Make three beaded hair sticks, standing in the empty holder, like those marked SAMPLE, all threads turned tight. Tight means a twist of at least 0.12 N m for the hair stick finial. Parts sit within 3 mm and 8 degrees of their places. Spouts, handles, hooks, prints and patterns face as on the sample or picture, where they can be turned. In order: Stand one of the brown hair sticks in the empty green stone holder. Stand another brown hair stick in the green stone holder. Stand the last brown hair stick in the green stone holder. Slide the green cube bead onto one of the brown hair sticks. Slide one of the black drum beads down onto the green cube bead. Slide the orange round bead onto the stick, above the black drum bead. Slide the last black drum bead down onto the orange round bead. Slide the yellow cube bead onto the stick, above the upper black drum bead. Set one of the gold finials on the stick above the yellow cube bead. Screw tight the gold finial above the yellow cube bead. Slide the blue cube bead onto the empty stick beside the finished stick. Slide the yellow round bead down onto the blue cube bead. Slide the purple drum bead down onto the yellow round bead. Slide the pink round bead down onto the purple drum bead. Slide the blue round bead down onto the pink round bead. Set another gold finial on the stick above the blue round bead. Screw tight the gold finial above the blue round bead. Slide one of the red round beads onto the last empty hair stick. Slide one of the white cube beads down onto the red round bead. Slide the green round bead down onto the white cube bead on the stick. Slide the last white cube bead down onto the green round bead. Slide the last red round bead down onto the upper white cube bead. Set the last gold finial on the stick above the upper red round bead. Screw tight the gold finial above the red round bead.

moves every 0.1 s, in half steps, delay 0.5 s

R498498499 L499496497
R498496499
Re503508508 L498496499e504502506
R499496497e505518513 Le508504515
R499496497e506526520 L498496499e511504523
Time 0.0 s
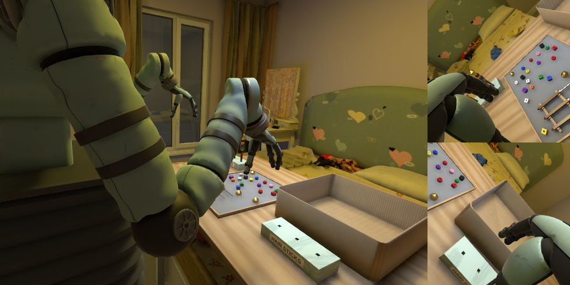C514 R533551386500600500583500555081t513490603i518589604m503590605e486548318 L472530468500600500417500444080t513510603i518411604m503410605e398533469

Re507530528 Le512502530
Re507534532 Le511496538
Re506536538 Le511492543
R498494499e505536545 Le511490543
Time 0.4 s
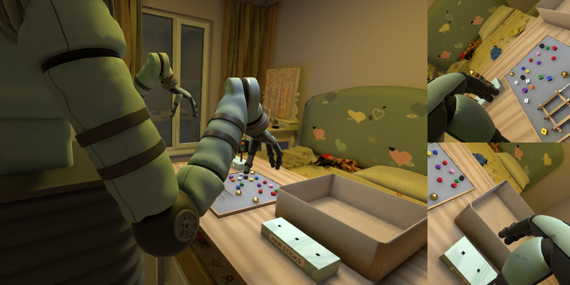C514 R533551386500600500583500555081t513490603i518589604m503590605e486548319 L472529468500600500417500444080t513510603i518411604m503410605e399533469

Re504536548 Le509488542
R498496499e499532548 Le507486537
Re496528547 L499496497e505488531
R499498497e496522542 Le505492522
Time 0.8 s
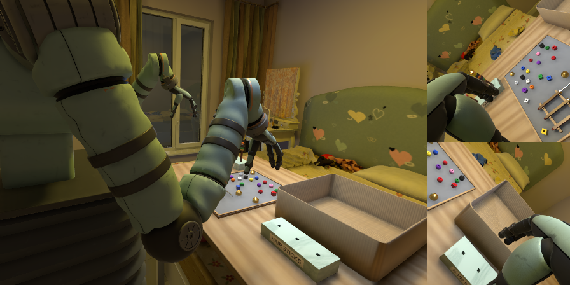C514 R533551386500600500583500555081t513490603i518589604m503590605e487555324 L472530468500600500417500444080t513510603i518411604m503410605e401534476

Re496516531 Le504496515
Re498508519 L499498497
L499498497
hold
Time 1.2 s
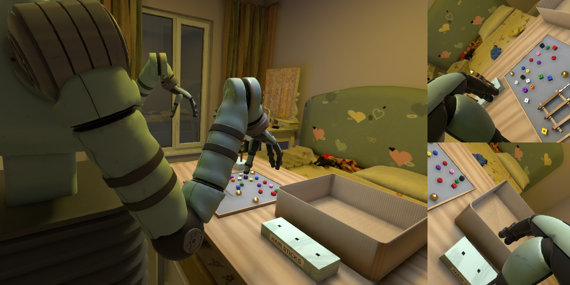C514 R533550386500600500583500555081t513490603i518589604m503590605e487563334 L472529469500600500417500444080t513510603i518411604m503410605e403531485

hold
hold
R503504493500486500500t500501500i500499500m500499500e523502465
R506512487500470500500t500506501i500494501m500493500e546500427 L499498497
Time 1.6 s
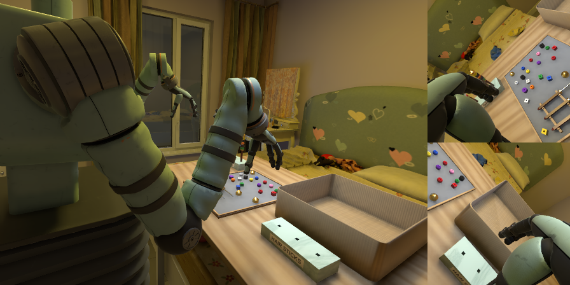C514 R533551386500600500583500555081t513490603i518589604m503590605e486566342 L473530469500600500417500444080t513510603i518411604m503410605e403529489

R511518481500458500500t500511501i500489501m500488500e553494403
R514522476502448501500t500515501i500486501m500488500e538490410
R515526474502436501500t500513500i500488500m500488500e518494433
R516528472500426500500t500511500i500489500m500488500e511496454
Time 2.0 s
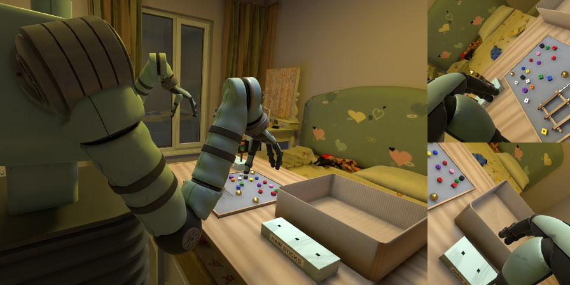C514 R533551386500600500582500557081t513490603i518589604m503590605e486566342 L472529469500600500417500444080t513510603i518411604m503410605e403530489

R518524471500424500500t500512500i500490500m500488500e517490464
R518518471502422501500t500513500i500488500m500488500e527482471
R519508469500422500500t500503500i500498500m500499500e541472475
R519500469500424500500t501514497i500491498m500495499e549464477
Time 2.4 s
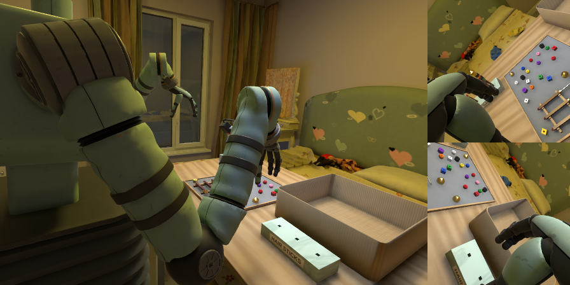C514 R536555382500600500558500582061t513503605i518576606m503577605e495565324 L473529468500600500417500444080t513510603i518411604m503410605e403529489

R515498474500432500500t500502500i500496500m500495500e546462482
R512498479500444500500t500503500i500496500m500495500
R508496484500456500500t500501500i500498500m500499500
R506496487500466500500t501516496i500490497m500495498e531468481
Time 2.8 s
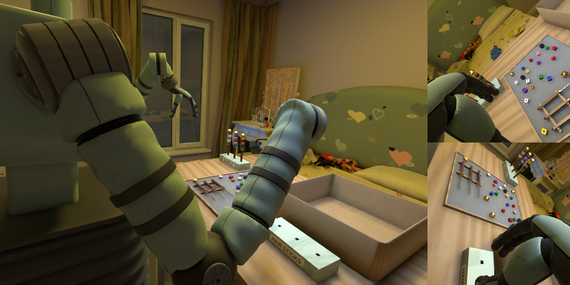C514 R540560376500600500502500600034t513516605i518562606m503563605e500563315 L472529468500600500417500444080t513510603i518411604m503410605e403529489

R503498493500480500500t500502500i500498500m500499500e520478485
Rt499496501i500503501
Rm500501501
Rt500495501
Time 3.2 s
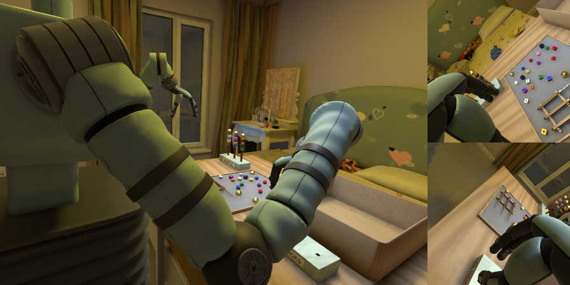C514 R544561370500600500455500590025t513521604i518558605m503559605e509555310 L473529468500600500417500444080t513510603i518411604m503410605e403529489

hold
hold
R496496498
hold
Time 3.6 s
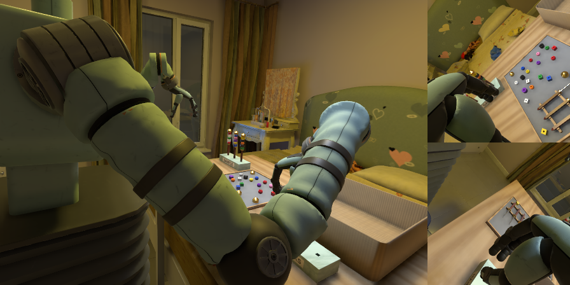C514 R544561369500600500445500583020t513524604i518556605m503558605e514550307 L473530468500600500417500444080t513510603i518411604m503410605e403529489

R496496498
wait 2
R501482494500508500500 L493498510e488500501
R502468490499518502500 L486498524e472500502
R503460488498536504500 L476496546e454502503
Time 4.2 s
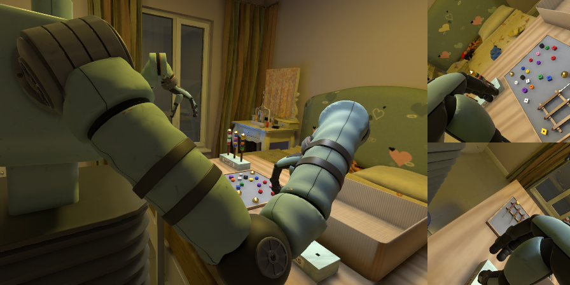C514 R544560369500600500445500583024t513521604i518558605m503558605e514550307 L473530468500600500417500444080t513510603i518411604m503410605e403529489

R502458487498552504500 L469496565e451512497
R502460486497564505500 L466498577
R505462485499572506500e490500475 L462498584
R506464483501574507500e487502476 L462498588
R507468481501574507500e490498473 L462498588
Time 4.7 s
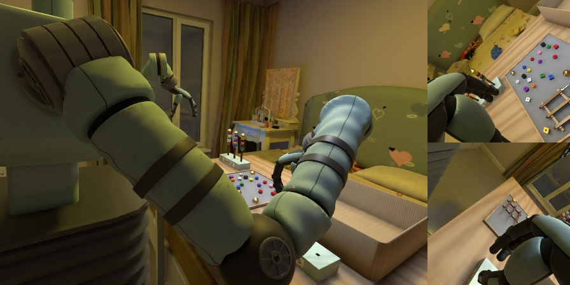C514 R545557368499600500450500587024t513521604i518558605m503558605e514549305 L471530471500600500417500444080t513510603i518411604m503410605e400529489

R508472479501574507500e492494470 L464498580
R508476477502574505500e493492468 L469498570
R508484473504574506500e489494468 L478498551
R510496469506576505500e483500470 L486498529
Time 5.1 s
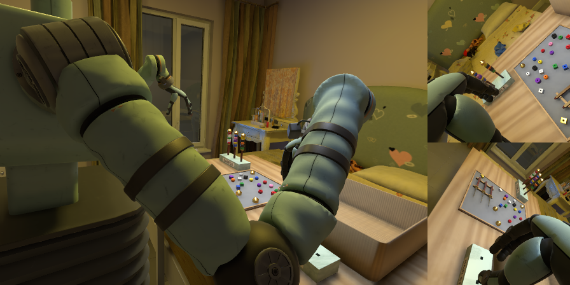C514 R545549365495600500496500600024t513521604i518558605m503558605e513548299 L464529488500600499417500444080t513510603i518411604m503410605e390533487

R509510471505576504500e480506477 L492496512
R506520474505574504500e479508483
R504524478507574503500e481510489
R505528480506574501500e485512495
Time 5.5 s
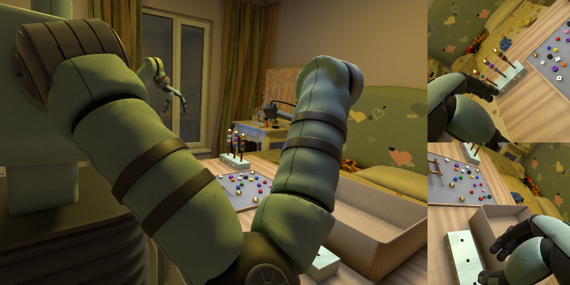C514 R547543361491600505551500586024t513521604i518558605m503558605e511547292 L457529506500600499417500444080t513510603i518411604m503410605e388538484

R504534482506574501500e487516505
R504540482506570501500e483522512
R503550479504556500500
R504560478503538499500
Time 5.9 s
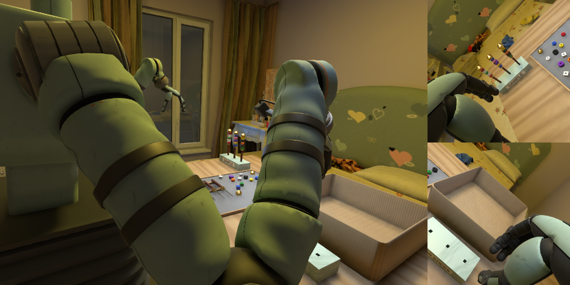C514 R550545355493599514590500544024t513521604i518558605m503558605e506547287 L455529510500600500417500444080t513510603i518411604m503410605e388539484

R508584475503518499500
R510604469e452504453
R509606471e459498456 L499496497
R509594476e469498472
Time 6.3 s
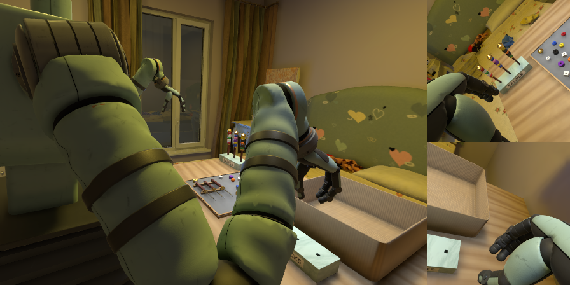C514 R551553351502598521600500490024t513521604i518558605m503558605e502551287 L455530510500600500417500444080t513510603i518411604m503410605e388539484

R505568485500500500500e479498483
R502542492
R499518497
hold
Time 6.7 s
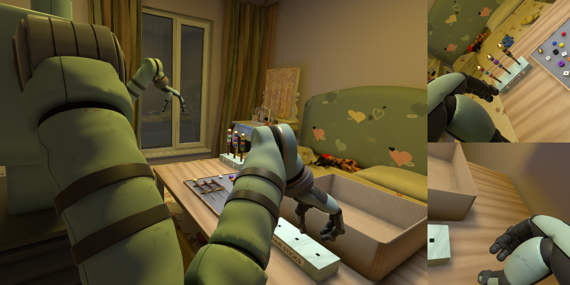C514 R553571346506597522596500473024t513521604i518558605m503558605e493555282 L455530510500600500417500444080t513510603i518411604m503410605e388539484

hold
hold
hold
hold
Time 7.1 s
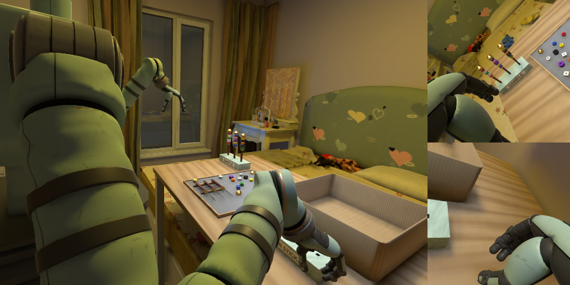C514 R555588343506597521596500473024t513521604i518558605m503558605e488555278 L456529510500600500417500444080t513510603i518411604m503410605e388539484

R501496498 L499494497
hold
hold
L496496498
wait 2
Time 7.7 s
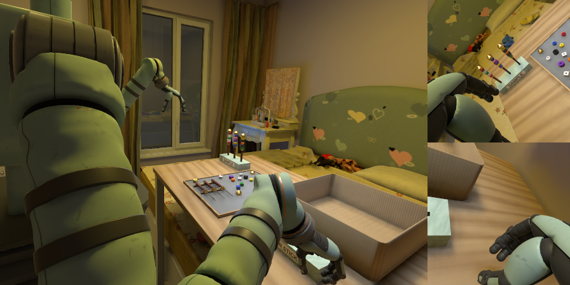C514 R555588343506597522596500473024t513521604i518558605m503558605e487555278 L456529510500600500417500444080t513510603i518411604m503410605e388539484

B501502506
B502505516
B503508527
B505511537
B506514547
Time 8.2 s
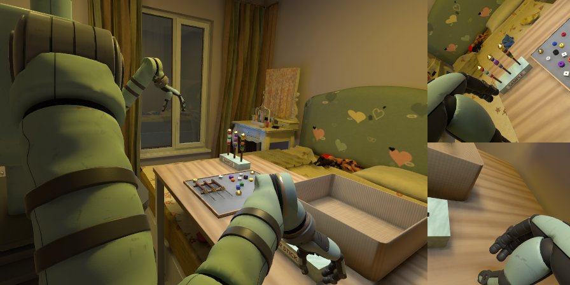C514 R555588343506597522596500473024t513521604i518558605m503558605e488555278 L455529510500600500417500444080t513510603i518411604m503410605e388538484

B507517555
B507519563
B508520569
B508522573
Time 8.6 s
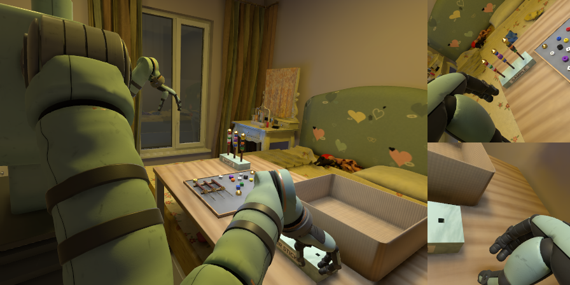C514 R556588351505597522597500477024t513521604i518558605m503558605e491555283 L448529513500600500420500440080t513510603i518411604m503410605e382538485

B509523575
B509523577
B509523577
B508523575
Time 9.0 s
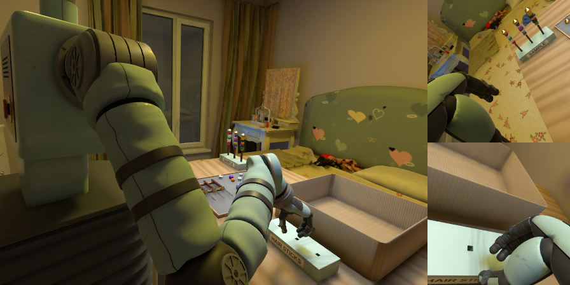C514 R554588381501597522600500494024t513521604i518558605m503558605e502555304 L422529524500600500431500428080t513510603i518411604m503410605e361538485

B508521570
B508519565
B507517559
B506515550
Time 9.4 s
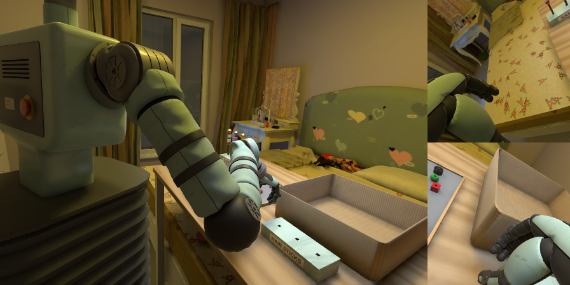C514 R544588423496597522599500517024t513521604i518558605m503558605e511555335 L382529531500600500449500414080t513510603i518411604m503410605e332538478

B505512540
B504509531
B502506520
B501503509
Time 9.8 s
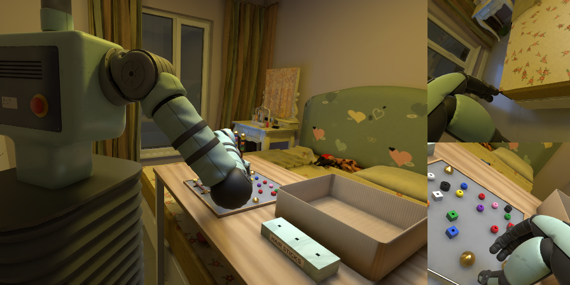C514 R525588459492598520593500538024t513521604i518558605m503558605e512555366 L343529529500600500469500405080t513510603i518411604m503410605e306538467

hold
hold
hold
hold
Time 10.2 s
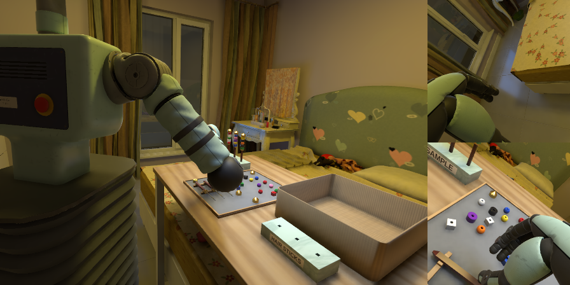C514 R510588478489598519587500550024t513521604i518558605m503558605e510555384 L321529524500600500482500402080t513510603i518411604m503410605e293538457

hold
hold
hold
hold
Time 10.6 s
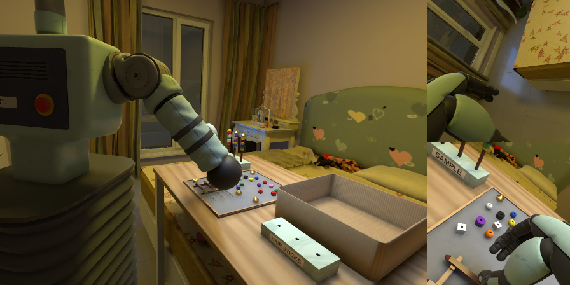C514 R509588480488597519586500551024t513521604i518558605m503558605e510555386 L319529522500600500483500401080t513510603i518411604m503410605e291538456

R503512495500502500500
R504528491
R505532489500502500500
R505528489500504500500
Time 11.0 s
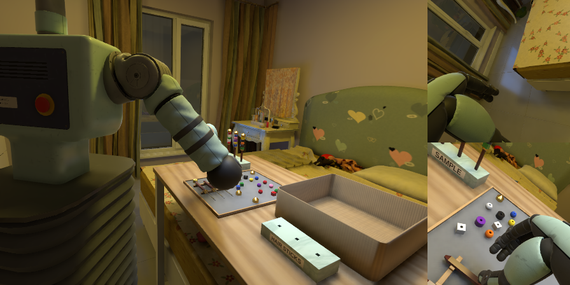C514 R509588480488597519586500551024t513521604i518558605m503558605e510555386 L319529523500600500483500401080t513510603i518411604m503410605e291538456

R503516493
hold
hold
R499498497
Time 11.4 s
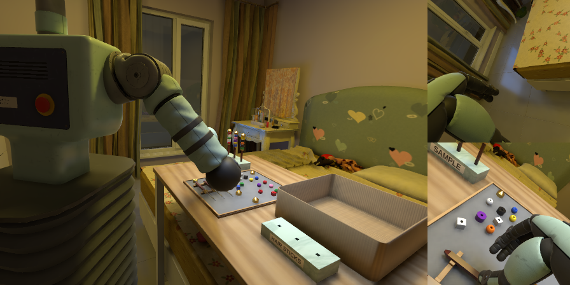C514 R509592479489598519587500550024t513521604i518558605m503558605e509555385 L319529523500600500483500401080t513510603i518411604m503410605e291538456

hold
R501506498
R501514498503500499500
R500524500
R500530500t500504500i500497500m500497500
R499524497t500506500i500495500m500495500
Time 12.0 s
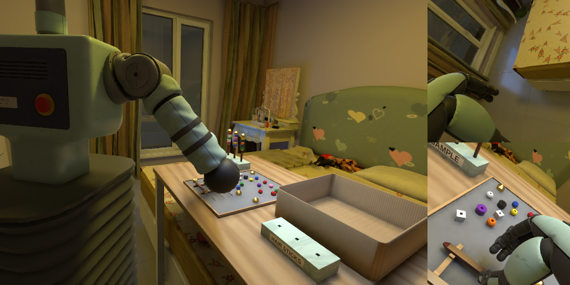C514 R510596478489598519587500549024t513521604i518558605m503558605e508556384 L319529523500600500483500401080t513510603i518411604m503410605e291538456

R499512497i500494500m500495500
Rt500505500i500494500m500495500
Rt500504500i500494500m500495500
R501498498t500504500i500494500m500495500
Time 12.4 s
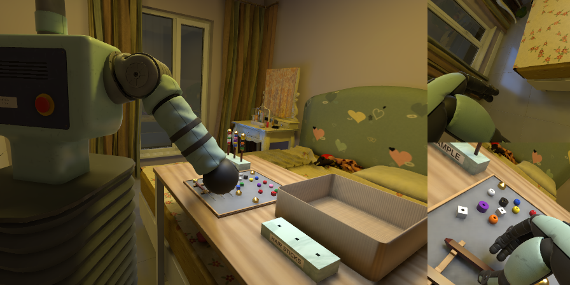C514 R510599478489597520587499549024t513521604i518558605m503558605e507557383 L319529523500600500483500401080t513510603i518411604m503410605e291538456

Rt500504500i500494500m500495500
Rt500505500i500499500m500495500
R499496497t500503499i500496498m500499499
R499482497t500507497i499494497m500498498e507494503
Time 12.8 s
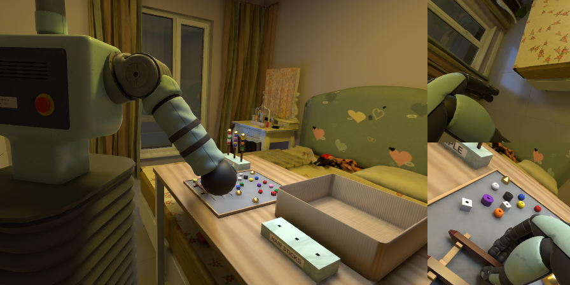C514 R510603478489597520587500549012t513527605i518552606m504552605e506557383 L319529523500600500483500401080t513510603i518411604m503410605e291538456

R501464498499500502500t501510496i499491497m500497498
R504440495t501511496m500496498
R512418493
R530402483e532468493
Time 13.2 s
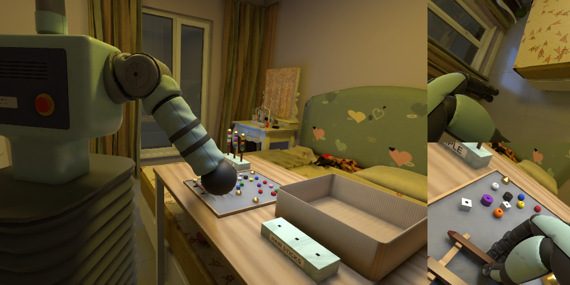C514 R510603478489597520587499549005t513530605i518548606m503548606e506557383 L319529523500600500483500401080t513510603i518411604m503410605e291538456

R547394471e543454483
R561398460e543444470
R570406451
R574412442
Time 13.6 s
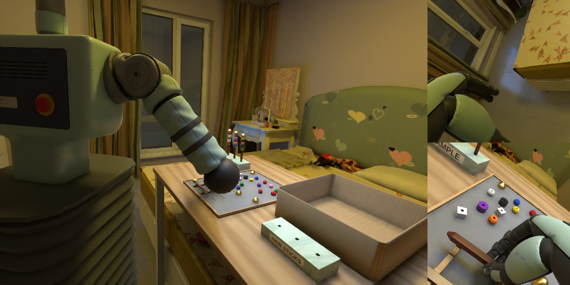C514 R510596477488597520587500549004t513531604i518547606m503548605e508556383 L319529523500600500483500401080t513510603i518411604m503410605e291538456

R576422434
R579430427
R580440420497500496500e492464437
R576452414485502490500e494464446
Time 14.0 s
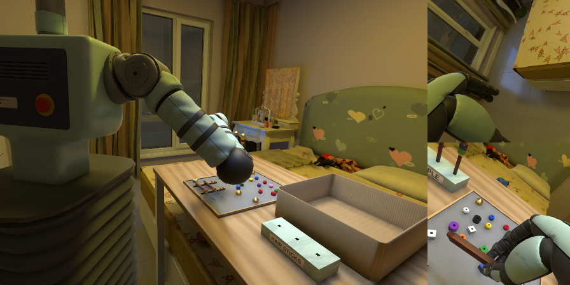C514 R520574472488597520587500549004t513531604i518547606m503547605e516546379 L319529523500600500483500401080t513510603i518411604m503410605e291538456

R574464409472502484500
R570476405462500478500
R563486399453500473500
R557500394445502467500
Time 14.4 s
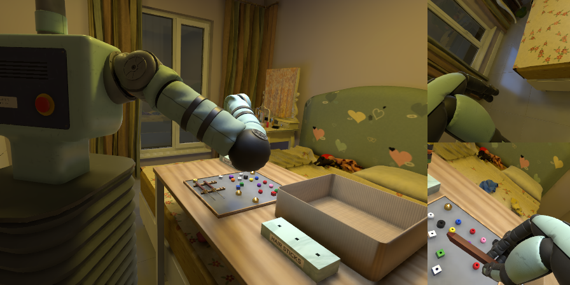C514 R537557458488597520587501549004t513531604i518547606m503547605e521533364 L319529522500600500483500401080t513510603i518411604m503410605e291538456

R551514392439502465500
R543528390438502464500
R534540390436502463500
R525552390435502465500
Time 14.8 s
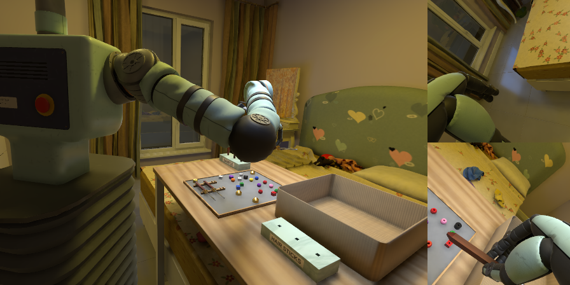C514 R553549437498600502587500549004t513531604i518547606m503547605e519524354 L319529522500600500483500401080t513510603i518411604m503410605e291538456

R518562391437502466500
R510570394440500467500
R503576400446500470500e489512490
R497578412455500474500e493524501
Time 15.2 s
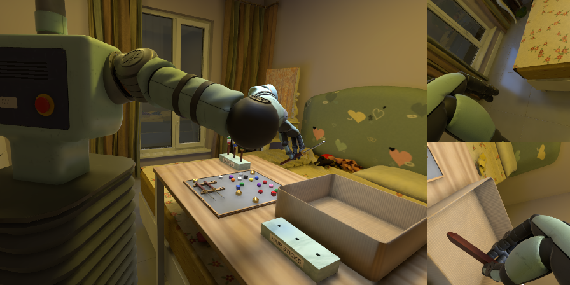C514 R565551413522589460587500549004t513531604i518547606m503547605e517516346 L319529522500600500483500401080t513510603i518411604m503410605e291538456

R493574426465500481500e490532502
R493556450479500488500
R494536475490500493500
R496516489
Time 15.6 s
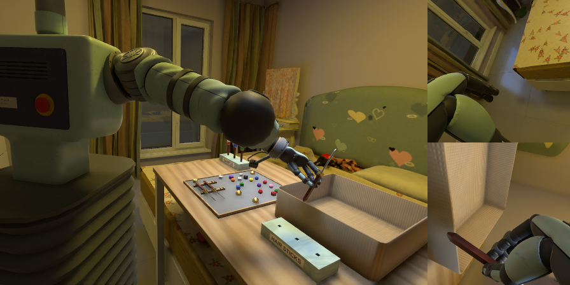C514 R570564388540553425588501548004t513531604i518547606m503547605e514515342 L319529522500600500483500401080t513510603i518411604m503410605e291538456

R499502497
hold
hold
hold
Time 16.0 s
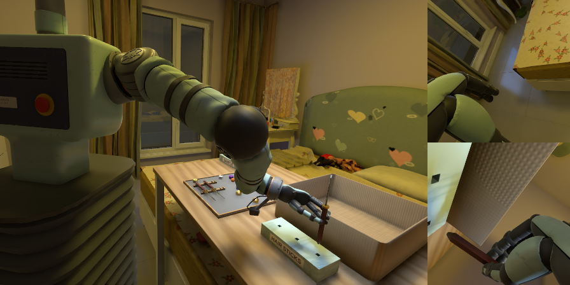C514 R569578372546524415588500548004t513531604i518547606m503547605e512521342 L319529522500600500483500401080t513510603i518411604m503410605e291538456

R498498499
R498500499502500501500
R500502500505500503500
R499504502506500501500
R497504501504500500500
R498506499
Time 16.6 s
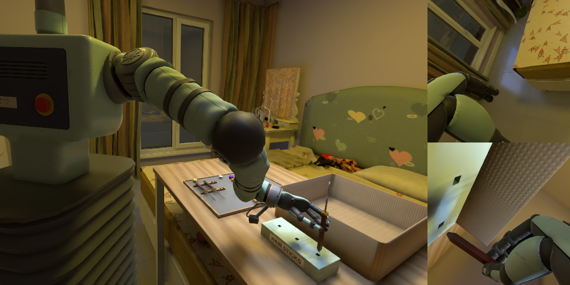C514 R569581371546523414588500547004t513531604i518547606m503547605e511523342 L319529522500600500483500401080t513510603i518411604m503410605e291538456

R501508498
R500508500
R498508499
R498508499502500501500
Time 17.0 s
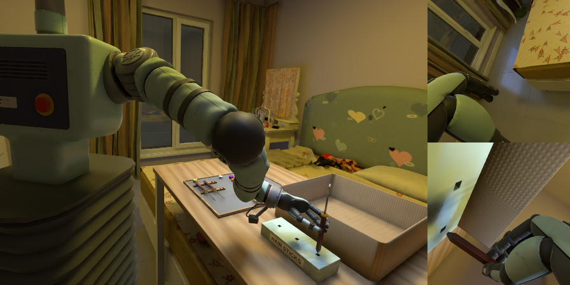C514 R569582371546526415588499547004t513531604i518547606m503547605e511523342 L319529522500600500483500401080t513510603i518411604m503410605e291538456

R500508500
R500508500
R498508499
R499508497
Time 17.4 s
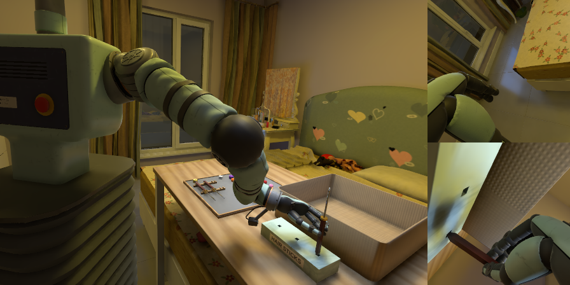C514 R569584371546526415588499547004t513531604i518547606m503547605e511524343 L319529522500600500483500401080t513510603i518411604m503410605e291538456

R501506498
R500506500
R498508499
R498508499e504504506
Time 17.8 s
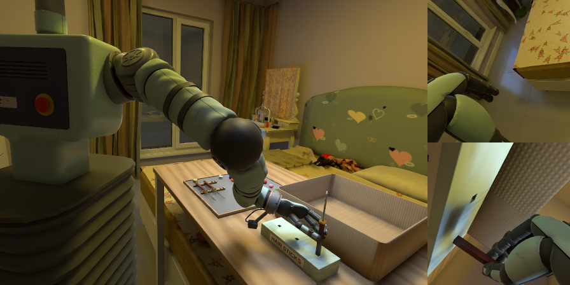C514 R569587371546527415588499547004t513531604i518547606m503547605e511526343 L319529522500600500483500401080t513510603i518411604m503410605e291538456

R498508499e506502507
R500508500
R500506500t500510496i500491496m500497499
R498504499
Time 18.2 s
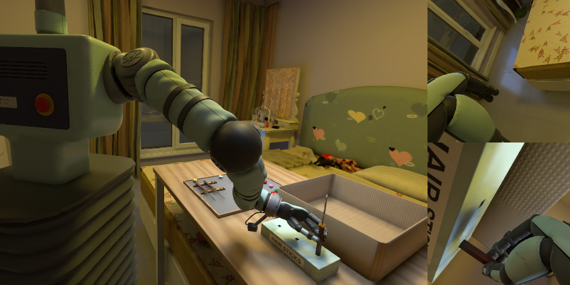C514 R569589371546527415588499547004t513531604i518547606m503547605e511527344 L319529522500600500483500401080t513510603i518411604m503410605e291538456

hold
hold
hold
R500498500499500502500t500505499i499496499m500499500
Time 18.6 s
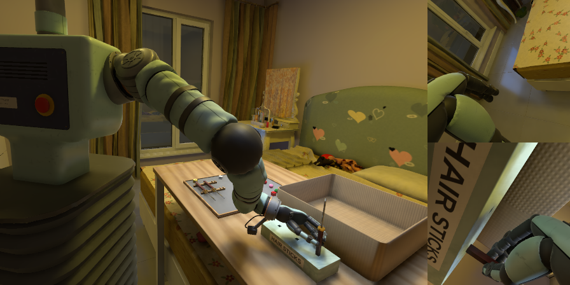C514 R569592371546527415588499547004t513531604i518547606m503547605e511528345 L319529522500600500483500401080t513510603i518411604m503410605e291538456

R497498501t500500501i499500500m500499500
R492494512t500499500i500501500m500501500
R486488524t500501500i500499500m500500499
R477482544502500501500t500500499i501500499m500501499
R468474562505498503500t500496500i500505500m500505500
